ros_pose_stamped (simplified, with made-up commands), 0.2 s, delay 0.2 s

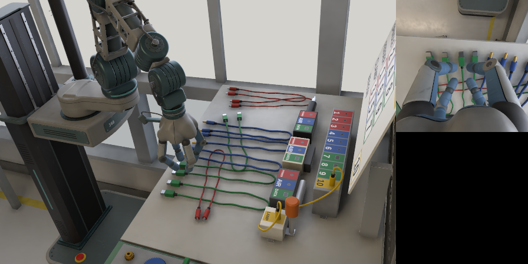R 511 -155 913, 3 -1 -100, 66 75 1, 34, tips 0 -27 158, 27 0 157, 0 27 157, -27 0 158. Base. Camera 953 -899 1634, -37 72 -59, 92 38 -12
pose: {position: {x: 0.5106, y: -0.1554, z: 0.9126}, orientation: {x: 0.353, y: 0.936, z: 0.001, w: 0.013}}
gripper: {position: 0.0342}
thumb: {thumb_x: 0.0000, thumb_y: -0.0265, thumb_z: 0.1577}
index: {index_x: 0.0265, index_y: 0.0000, index_z: 0.1575}
middle: {middle_x: 0.0000, middle_y: 0.0267, middle_z: 0.1575}
ring: {ring_x: -0.0266, ring_y: 0.0000, ring_z: 0.1579}
base: {forward: 0.0000, left: 0.0000, turn_left: 0.000}

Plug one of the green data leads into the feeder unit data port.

pose: {position: {x: 0.5066, y: -0.1552, z: 0.9050}, orientation: {x: 0.353, y: 0.936, z: -0.001, w: 0.001}}
index: {index_x: 0.0259, index_y: 0.0000, index_z: 0.1576}
middle: {middle_x: 0.0000, middle_y: 0.0268, middle_z: 0.1575}
ring: {ring_x: -0.0270, ring_y: 0.0000, ring_z: 0.1578}
base: {forward: -0.0001, left: 0.0000, turn_left: 0.000}
